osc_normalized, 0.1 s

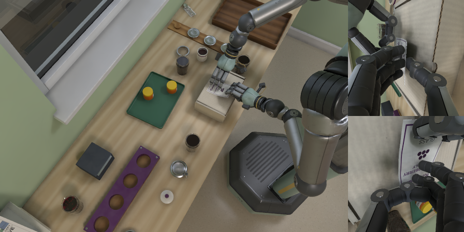R 479 147 92, -13 48 -87, -32 81 50, 0, tips 0 21 109, 23 28 146, 0 17 146, -23 23 147. L 392 145 111, 88 10 -46, -45 -15 -88, 0, tips 0 6 148, 23 -11 146, 0 -7 146, -23 -11 147. Base. Camera 57 777 1288, 32 -27 -91, -65 -76 0

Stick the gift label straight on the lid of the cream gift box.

[0.001, -0.002, -0.020, 0.000, 0.000, 0.000, 1.00, 0.000, 0.000, 0.000, 0.000, 0.000, 0.000, 0.000, 0.000, 0.000, 0.000, 0.000, 0.000, 0.000, 0.000, 0.000, 0.000, 0.000, 0.000, 1.00, 0.000, 0.000, 0.000, 0.000, 0.000, 0.000, 0.000, 0.000, 0.000, 0.000, 0.000, 0.000, 0.000, 0.000, 0.000]
